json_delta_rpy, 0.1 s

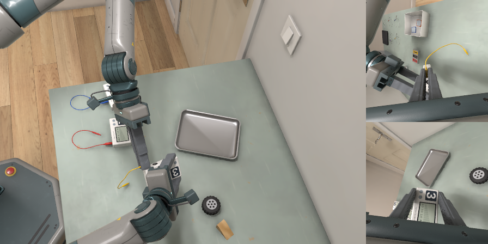R 650 269 157, -15 77 -62, 53 -47 -71, 59. L 579 229 191, 53 -46 -71, -64 33 -69, 7. Camera 795 -156 1154, -16 49 -86, 89 45 9

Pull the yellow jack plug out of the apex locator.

{"right": {"grip": 0.39}, "left": {"position": {"x": -2.3, "y": 2.8, "z": 3.2}, "rotation": {"roll": -0.4, "pitch": 0.6, "yaw": -0.1}, "grip": 0.00}}
